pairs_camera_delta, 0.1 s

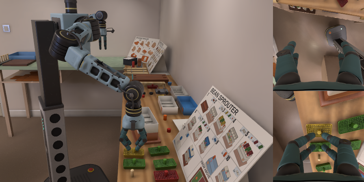R -13 210 883, -2 95 32, 100 2 -2, 15, tips 19 -15 130, 19 16 129, -19 16 129, -19 -16 129. L -253 -333 1702, -1 94 33, 16 33 -93, 112, tips 19 66 131, 19 -66 131, -19 -66 131, -19 66 131. Base. Camera 543, 1 -95 -32

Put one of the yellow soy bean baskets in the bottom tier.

R: position x=+0 y=+0 z=+0 grip=+6 thumb thumb_x=+0 thumb_y=-3 thumb_z=+2 index index_x=+0 index_y=+4 index_z=+2 middle middle_x=+0 middle_y=+4 middle_z=+2 ring ring_x=+0 ring_y=-4 ring_z=+2 | L: position x=+0 y=+0 z=+0 rotation rx=-0.1 ry=+0.0 rz=+0.0 index index_x=+0 index_y=+0 index_z=+0 middle middle_x=+0 middle_y=+0 middle_z=+0 | base forward=+0 left=+0 turn_left=+0.0
